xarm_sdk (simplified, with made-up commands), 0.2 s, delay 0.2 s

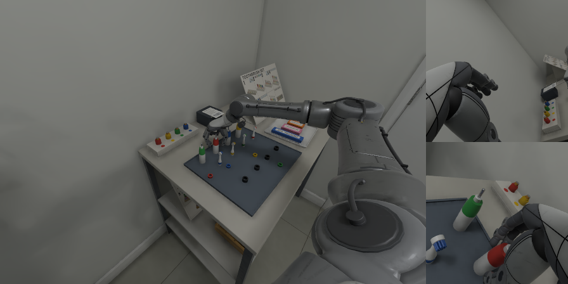R 659 -395 58, 2 2 -100, 66 75 2, 40, tips 14 22 134, 26 78 136, 7 79 135, -11 43 71. L 561 225 369, 42 -51 -75, -44 61 -66, 104, tips 9 10 133, 25 -112 135, 6 -113 135, -11 -113 131. Base. Head -32 37. Camera 129 -47 551, 67 -42 -61, -53 -85 0
right.set_servo_cartesian([658.7, -395.2, 58.0, 178.7, 0.1, 138.4])
right.set_gripper_position(327)
right.move_thumb(14.0, 22.3, 133.7)
right.move_index(26.0, 78.2, 135.6)
right.move_middle(6.6, 78.5, 134.9)
right.move_ring(-10.8, 43.5, 70.9)
left.set_servo_cartesian([561.2, 224.7, 369.4, -138.8, 1.9, -142.8])
left.set_gripper_position(850)
left.move_thumb(8.8, 10.0, 133.1)
left.move_index(24.9, -112.4, 134.9)
left.move_middle(6.5, -112.6, 135.3)
left.move_ring(-11.4, -113.2, 131.3)
base.move(0.0, 0.0, 0.0)
head.move(-32.1, 37.1)

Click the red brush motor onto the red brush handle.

right.set_servo_cartesian([657.6, -395.8, 57.7, 178.6, 0.1, 138.4])
right.set_gripper_position(298)
right.move_thumb(14.0, 25.3, 134.7)
right.move_index(26.0, 74.2, 135.6)
right.move_middle(6.6, 75.5, 135.9)
right.move_ring(-10.8, 43.9, 70.6)
left.set_servo_cartesian([561.3, 224.6, 369.4, -138.8, 1.9, -142.8])
left.move_thumb(8.8, 9.9, 133.1)
left.move_index(24.9, -112.5, 134.8)
head.move(-32.0, 37.1)
